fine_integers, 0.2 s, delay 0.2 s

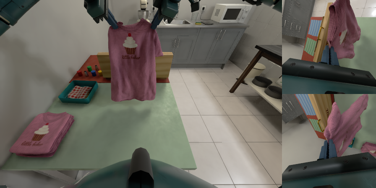R 636 -55 1251, 54 35 -76, -82 2 -57, 4. L 636 107 1251, 55 -34 -76, -82 -6 -56, 4. Base. Head 0 43. Camera 112 0 1349, 73 0 -68, 0 -100 0
63555,-5456,125061,-18156,16491,-2269,353,63615,10749,125113,-19313,20253,-9915,356,0,0,0,-12,7517

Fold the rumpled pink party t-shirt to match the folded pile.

68354,-6125,124559,-17725,15738,-3227,384,68468,10277,124579,-18171,19799,-10605,328,-25,-1,0,-13,7521
